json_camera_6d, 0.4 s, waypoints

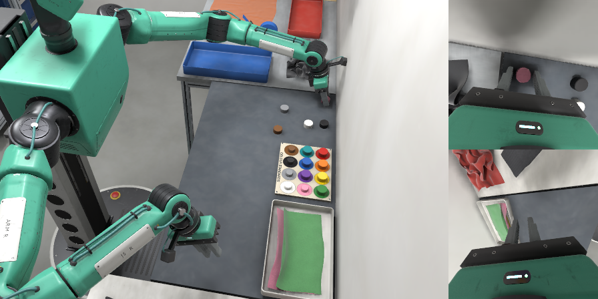R -30 252 1032, 42 65 63, -89 17 43, 20. L 390 -197 1605, 34 67 66, -18 74 -65, 44. Base. Camera 1092, 0 -66 -75
{"right": {"position": [-0.030, 0.252, 1.032], "rotation": [-0.174, 0.738, -0.651, -0.890, 0.165, 0.425], "gripper": 0.020}, "left": {"position": [0.390, -0.197, 1.605], "rotation": [0.923, -0.099, -0.372, -0.184, 0.736, -0.652], "gripper": 0.044}, "base": [0.000, 0.000, 0.000]}

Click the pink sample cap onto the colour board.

{"right": {"position": [-0.030, 0.252, 1.032], "rotation": [-0.174, 0.739, -0.651, -0.890, 0.165, 0.425], "gripper": 0.020}, "left": {"position": [0.390, -0.197, 1.605], "rotation": [0.923, -0.099, -0.372, -0.183, 0.736, -0.651], "gripper": 0.030}, "base": [0.000, 0.000, 0.000]}
